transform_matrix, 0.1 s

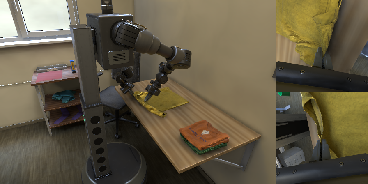R 288 -25 59, -57 9 -82, 82 10 -56, 2. L 258 153 25, 52 -8 -85, -85 -4 -52, 3. Base. Camera -239 -1057 723, 36 81 -45, 91 -41 -1
right matrix: -0.029 0.821 -0.570 0.288 0.992 0.096 0.087 -0.025 0.127 -0.562 -0.817 0.059; gripper: 0.002
left matrix: -0.003 -0.851 0.525 0.258 -0.996 -0.043 -0.076 0.153 0.088 -0.523 -0.848 0.025; gripper: 0.003
base: 0.000 0.000 0.000

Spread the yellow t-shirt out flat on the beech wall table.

right matrix: -0.027 0.886 -0.463 0.280 0.993 0.078 0.091 -0.026 0.117 -0.457 -0.882 0.062; gripper: 0.000
left matrix: -0.003 -0.850 0.526 0.258 -0.996 -0.043 -0.076 0.153 0.087 -0.524 -0.847 0.025; gripper: 0.000
